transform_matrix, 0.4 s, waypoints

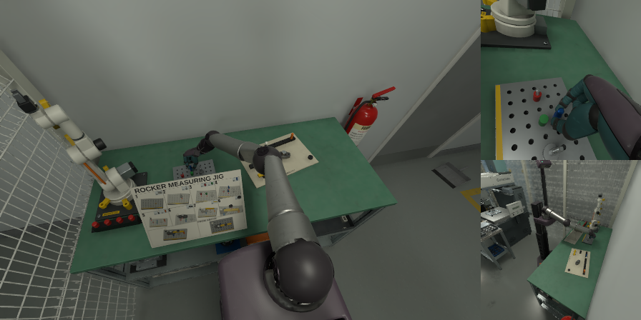R 671 274 49, -28 19 -94, 56 83 0, 2, tips 15 33 124, 16 57 125, 6 45 63, -10 43 56, -22 41 51. Base. Head -11 53. Camera 17 140 927, 59 -12 -80, -20 -98 0
matrix: -0.780 0.562 -0.277 0.671 0.528 0.827 0.192 0.274 0.337 0.004 -0.941 0.049; gripper: 0.002; thumb: 0.015 0.033 0.124; index: 0.016 0.057 0.125; middle: 0.006 0.045 0.063; ring: -0.010 0.043 0.056; little: -0.022 0.041 0.051
base: 0.000 0.000 0.000
head: -0.200 0.920

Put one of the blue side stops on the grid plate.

matrix: -0.780 0.562 -0.277 0.671 0.528 0.827 0.192 0.274 0.337 0.003 -0.941 0.040; gripper: 0.004; thumb: 0.015 0.031 0.124; index: 0.016 0.059 0.125
